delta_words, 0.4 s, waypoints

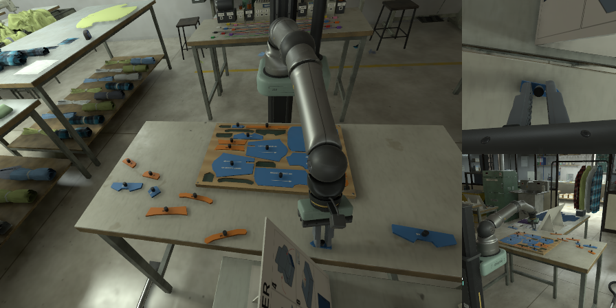R 159 592 256, 2 95 -32, -100 0 -5, 16. Base. Camera 616, -9 71 70, 99 12 0

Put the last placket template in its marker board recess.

R up 7 away 1 close 15 B500500500
